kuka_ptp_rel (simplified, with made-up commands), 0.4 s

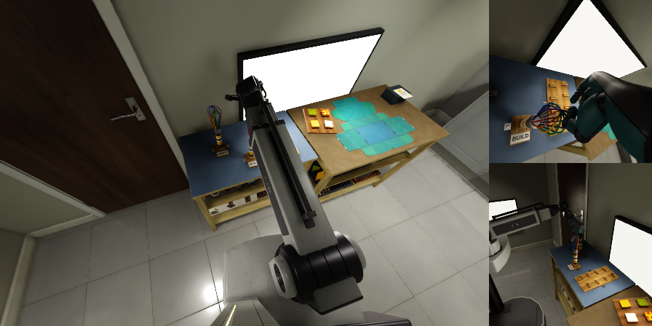R joints -12 99 53 -23 -74 33, 653 67 309, -8 -8 -99, 93 -37 -4, 0, tips 16 38 97, 18 61 104, 7 36 86, -9 31 79, -18 32 71. Torso joints 705. Base. Camera 20 166 892, 55 -4 -83, -8 -100 0

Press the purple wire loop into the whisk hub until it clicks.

PTP_REL {A1 -0.01, A2 1.13, A3 1.0, A4 0.13, A5 -0.99, A6 -0.47}
GRIP(24.4)
SET_thumb({thumb_x 0.4, thumb_y -16.4, thumb_z 2.4})
SET_index({index_x -0.9, index_y 12.2, index_z 0.2})
